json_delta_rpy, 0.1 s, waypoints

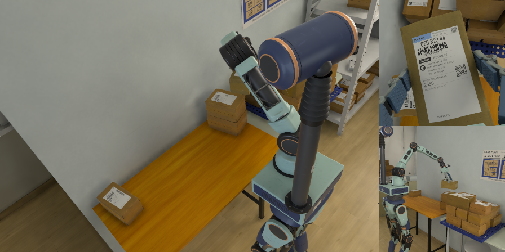R 535 -325 1128, 19 -46 -87, -92 -38 0, 102. Base. Camera -333 678 2027, 60 -41 -68, -67 -72 -16

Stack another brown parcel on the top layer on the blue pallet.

{"arm": {"position": {"x": -7.1, "y": -53.9, "z": 11.0}, "rotation": {"roll": -0.6, "pitch": -0.4, "yaw": -4.5}, "grip": 0.70}, "base": {"forward": 0.3, "left": 0.0, "turn_left": 0.0}}
